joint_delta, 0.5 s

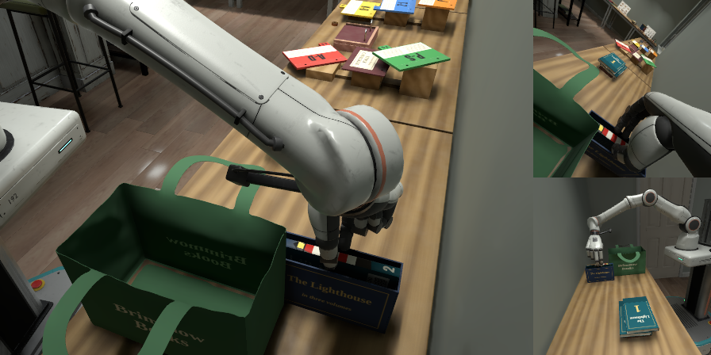R joints 15 53 62 13 85 -136, 740 -50 141, 4 -4 -100, 14 99 -4, 21, tips 21 46 176, 33 89 178, 8 88 177, -14 59 83, -32 59 76. Torso joints 571. Base. Camera 728 -477 631, -16 75 -65, 98 21 0

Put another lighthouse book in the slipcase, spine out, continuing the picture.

R467386645579358617516t500491501i501507500m500508501r500496508l502497507 B500500500
